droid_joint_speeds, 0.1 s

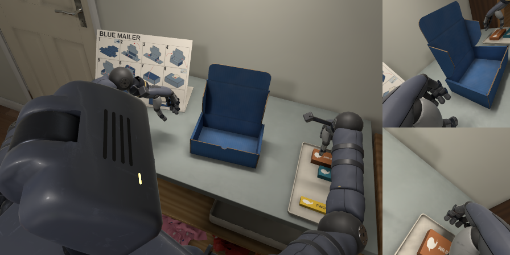R joints 61 30 -33 54 40 -65 7, 749 -349 882, 3 0 -100, 100 -1 3, 69, tips 15 4 124, 21 88 125, 4 89 125, -12 90 122, -28 91 109. L joints 57 48 -50 94 77 -59 11, 611 180 938, -1 -29 -96, -87 47 -14, 33, tips 15 -23 125, 20 -71 126, 4 -71 125, -13 -71 121, -28 -74 110. Torso joints 644. Base. Camera -59 -184 1601, 67 28 -69, 40 -92 1

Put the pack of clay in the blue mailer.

[-0.38, 0.08, 0.07, 0.19, 0.00, 0.40, -0.03, 0.28, 0.000, 0.000, 0.000, 0.000, 0.000, 0.000, 0.000, 0.000, 0.000, 0.000, 0.000, 0.000, 0.000, 0.000, 0.000, 0.01, -0.01, 0.00, 0.00, -0.01, -0.01, 0.01, 0.65, 0.000, 0.000, 0.000, 0.000, 0.000, 0.000, 0.000, 0.000, 0.000, 0.000, 0.000, 0.000, 0.000, 0.000, 0.000, -0.001, 0.000, 0.000, 0.00]
